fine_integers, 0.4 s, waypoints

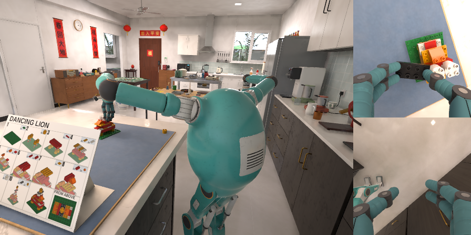R 362 -661 121, -1 -1 -100, -4 -100 1, 45, tips 0 -32 146, 12 30 146, -12 31 147. L 473 481 150, 9 8 -99, 98 19 10, 38, tips 0 27 145, 12 -28 147, -12 -29 146. Base. Camera -647 714 502, 79 -52 -31, -54 -84 4
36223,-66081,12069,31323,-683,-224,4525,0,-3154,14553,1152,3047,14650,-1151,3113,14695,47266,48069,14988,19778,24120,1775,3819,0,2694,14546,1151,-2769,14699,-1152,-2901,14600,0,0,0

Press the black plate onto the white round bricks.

36245,-66086,12049,31327,-682,-226,4488,0,-3149,14558,1152,3013,14643,-1152,3141,14665,52018,48831,17363,16496,26781,440,2329,0,905,13968,1151,-1334,14256,-1151,-1739,14339,-3,-11,0
